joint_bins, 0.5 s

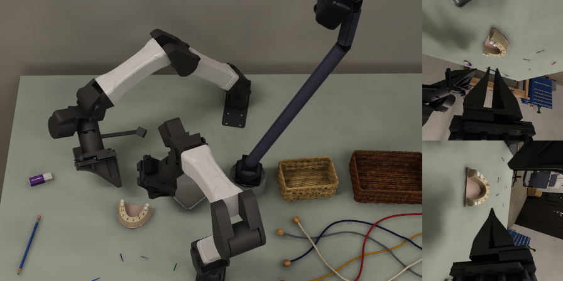R joints 40 46 65 50 37 20, 326 118 912, -37 74 -56, -30 48 82, 0. L joints 57 -27 131 55 124 66, 230 147 928, 63 5 -78, -22 97 -11, 12. Camera 25 1143 2385, 5 -63 -77, -99 -13 5

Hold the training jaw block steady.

130 129 133 115 128 132 0 122 133 134 117 128 120 43
